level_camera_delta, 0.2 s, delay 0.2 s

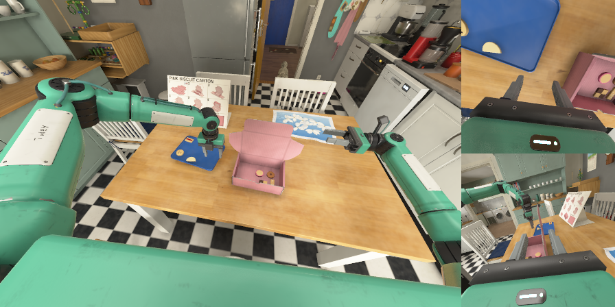R 392 417 458, -97 0 24, 24 6 97, 45. L -85 565 488, 0 100 0, 99 0 -16, 62. Base. Head 6 49. Camera 683, 0 75 66, 100 0 0

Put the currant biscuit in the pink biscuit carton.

R500500500 L419518537500467501500 B500500500 E499500
